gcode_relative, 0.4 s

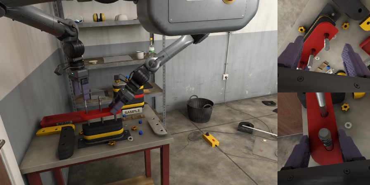R 295 249 169, -1 73 -68, 100 1 0, 55. L 287 383 265, 0 0 -100, 87 49 0, 76. Base. Camera -571 305 573, 91 -20 -36, -24 -97 -5

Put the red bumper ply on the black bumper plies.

T1 G91 G1 X-0.5 Y-0.8 Z-38.7 A0.7 B0.0 C0.0 S42.0
T2 G91 G1 X-7.5 Y64.6 Z-75.1 A0.0 B0.0 C36.8 S75.7
